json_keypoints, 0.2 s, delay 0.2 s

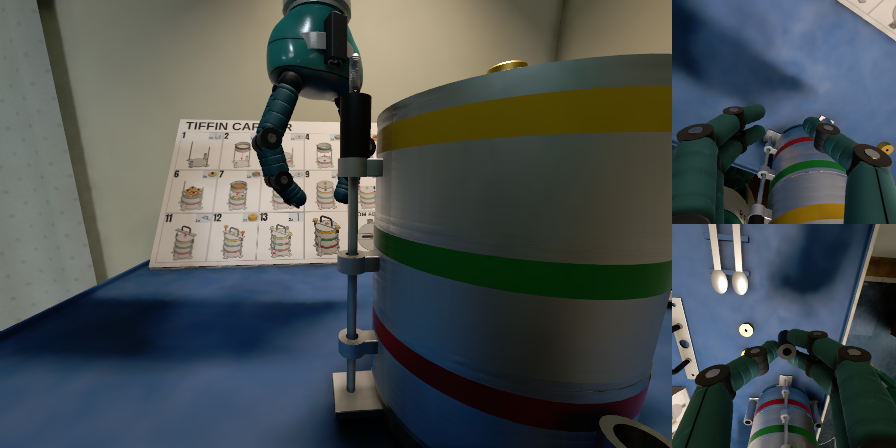R 466 -255 160, 1 0 -100, -88 -47 0, 5, tips 0 -12 145, 12 11 146, -12 10 146. L 420 112 142, 0 0 -100, 70 -71 -1, 36, tips 0 27 146, 12 -26 147, -12 -26 147. Base. Head 16 11. Camera 190 26 152, 94 28 -18, 28 -96 0
{"right": {"points": [465.2, -255.3, 279.8, 477.0, -249.6, 159.9, 454.7, -261.3, 159.8], "thumb": [0.0, -11.8, 144.8], "index": [11.5, 11.1, 146.0], "middle": [-11.5, 10.0, 146.5]}, "left": {"points": [420.8, 111.9, 262.1, 440.2, 92.7, 142.0, 400.8, 132.3, 142.3], "thumb": [0.0, 27.1, 145.6], "index": [11.5, -25.9, 146.6], "middle": [-11.5, -25.8, 146.9]}, "base": [0.0, 0.0, 0.000], "head": [0.287, 0.184]}

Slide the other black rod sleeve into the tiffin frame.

{"right": {"points": [436.6, -196.3, 358.4, 445.8, -190.6, 238.5, 428.9, -201.3, 238.4], "thumb": [0.0, -1.7, 140.5], "index": [11.5, 3.9, 143.0], "middle": [-11.5, 2.5, 143.3]}, "left": {"points": [420.7, 112.0, 262.8, 440.3, 92.6, 142.7, 400.8, 132.4, 142.9], "thumb": [0.0, 26.8, 145.6], "middle": [-11.5, -25.9, 146.8]}, "base": [-0.1, 0.0, 0.000]}
